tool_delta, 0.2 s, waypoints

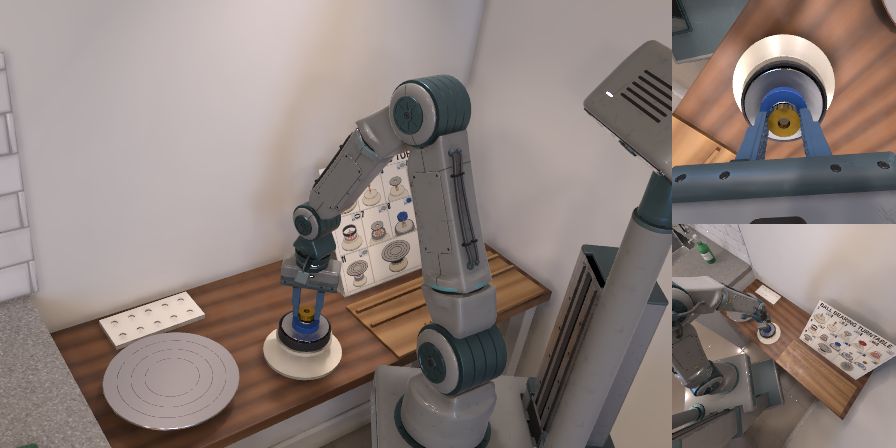R 39 946 1138, 0 100 1, -99 0 12, 32. Base. Camera 1060, 6 54 84, 99 -10 0

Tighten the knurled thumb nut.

R498498500499500559492 B500500500
